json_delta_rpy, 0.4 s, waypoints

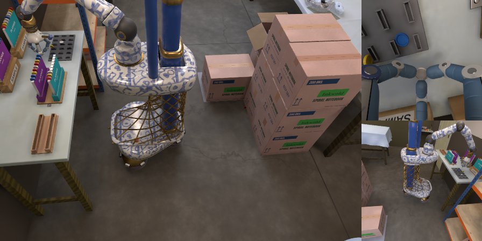R 560 -171 810, -2 5 -100, 70 71 2, 17, tips 0 -17 133, 14 8 132, -14 8 132. Base. Camera -14 1177 1915, -12 -58 -80, -99 13 6

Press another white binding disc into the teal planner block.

{"arm": {"position": {"x": -30.6, "y": 36.7, "z": -0.8}, "rotation": {"roll": 9.9, "pitch": 2.9, "yaw": -14.8}, "grip": 0.02, "thumb": {"thumb_x": 0.0, "thumb_y": 3.5, "thumb_z": -2.0}, "index": {"index_x": -4.0, "index_y": -3.7, "index_z": -2.9}, "middle": {"middle_x": 3.1, "middle_y": -2.6, "middle_z": -2.0}}, "base": {"forward": 0.1, "left": 0.0, "turn_left": 0.0}}
